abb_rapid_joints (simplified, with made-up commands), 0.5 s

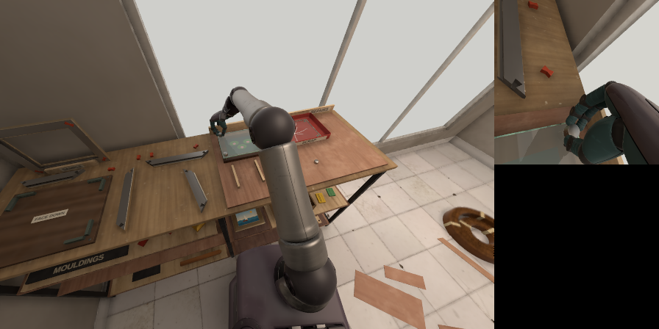R joints -17 49 -7 57 40 56 -67, 677 254 69, -1 -1 -100, 44 90 -2, 11, tips 15 32 124, 24 58 125, 6 59 124, -10 41 58, -21 40 52. Torso joints 589. Base. Camera 19 149 610, 64 -3 -77, -5 -100 0
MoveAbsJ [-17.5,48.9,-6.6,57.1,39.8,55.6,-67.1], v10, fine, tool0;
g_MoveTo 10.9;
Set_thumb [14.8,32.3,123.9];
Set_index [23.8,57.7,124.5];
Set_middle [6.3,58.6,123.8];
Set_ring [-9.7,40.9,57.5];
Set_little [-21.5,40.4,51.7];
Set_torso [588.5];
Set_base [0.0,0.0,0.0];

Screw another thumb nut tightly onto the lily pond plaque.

MoveAbsJ [-52.5,50.6,-49.2,69.5,28.4,39.5,14.5], v400, fine, tool0;
g_MoveTo 0.0;
Set_thumb [19.1,53.4,116.1];
Set_index [21.4,48.9,121.1];
Set_middle [5.6,51.0,120.3];
Set_ring [-10.6,42.3,55.8];
Set_little [-21.3,40.9,51.2];
Set_torso [587.7];
Set_base [0.0,0.1,0.0];
